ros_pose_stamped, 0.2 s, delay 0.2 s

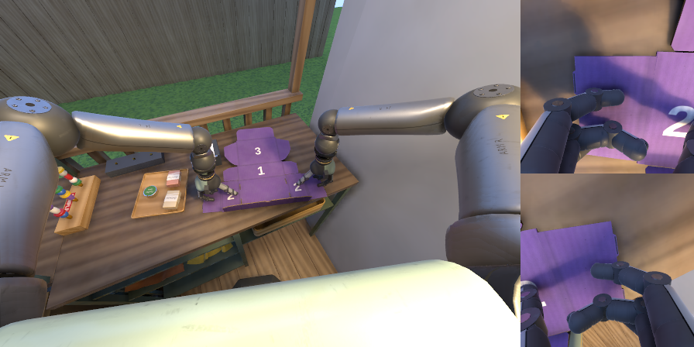R 522 -318 28, 0 -17 -99, -8 -98 16, 49, tips 0 -88 139, 23 -7 135, 0 -21 98, -23 -7 134. L 518 151 10, 1 10 -99, -3 -99 -10, 62, tips 0 101 128, 23 7 134, 0 22 97, -23 7 134. Base. Head -7 53. Camera 129 -7 656, 59 -8 -80, -12 -99 0
right_pose: {position: {x: 0.5217, y: -0.3177, z: 0.0283}, orientation: {x: 0.996, y: -0.040, z: 0.003, w: 0.083}}
right_gripper: {position: 0.0491}
right_thumb: {thumb_x: 0.0000, thumb_y: -0.0880, thumb_z: 0.1387}
right_index: {index_x: 0.0230, index_y: -0.0068, index_z: 0.1346}
right_middle: {middle_x: 0.0000, middle_y: -0.0212, middle_z: 0.0979}
right_ring: {ring_x: -0.0230, ring_y: -0.0068, ring_z: 0.1345}
left_pose: {position: {x: 0.5184, y: 0.1509, z: 0.0100}, orientation: {x: -0.999, y: 0.014, z: -0.003, w: 0.051}}
left_gripper: {position: 0.0616}
left_thumb: {thumb_x: 0.0000, thumb_y: 0.1009, thumb_z: 0.1284}
left_index: {index_x: 0.0230, index_y: 0.0072, index_z: 0.1344}
left_middle: {middle_x: 0.0000, middle_y: 0.0216, middle_z: 0.0973}
left_ring: {ring_x: -0.0230, ring_y: 0.0071, ring_z: 0.1340}
base: {forward: 0.0000, left: 0.0000, turn_left: 0.000}
head: {pan: -0.125, tilt: 0.925}

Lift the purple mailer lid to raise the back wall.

right_pose: {position: {x: 0.5765, y: -0.3387, z: 0.0571}, orientation: {x: 0.996, y: -0.055, z: 0.031, w: 0.064}}
right_gripper: {position: 0.0570}
right_thumb: {thumb_x: 0.0000, thumb_y: -0.0970, thumb_z: 0.1320}
right_index: {index_x: 0.0230, index_y: -0.0067, index_z: 0.1346}
right_middle: {middle_x: 0.0000, middle_y: -0.0211, middle_z: 0.0978}
right_ring: {ring_x: -0.0230, ring_y: -0.0060, ring_z: 0.1346}
left_pose: {position: {x: 0.5095, y: 0.1528, z: -0.0033}, orientation: {x: -0.998, y: -0.017, z: -0.001, w: 0.057}}
left_gripper: {position: 0.0466}
left_thumb: {thumb_x: 0.0000, thumb_y: 0.0915, thumb_z: 0.1359}
left_index: {index_x: 0.0230, index_y: 0.0074, index_z: 0.1344}
left_middle: {middle_x: 0.0000, middle_y: 0.0216, middle_z: 0.0972}
left_ring: {ring_x: -0.0230, ring_y: 0.0065, ring_z: 0.1344}
base: {forward: 0.0000, left: -0.0001, turn_left: 0.000}
head: {pan: -0.127, tilt: 0.927}
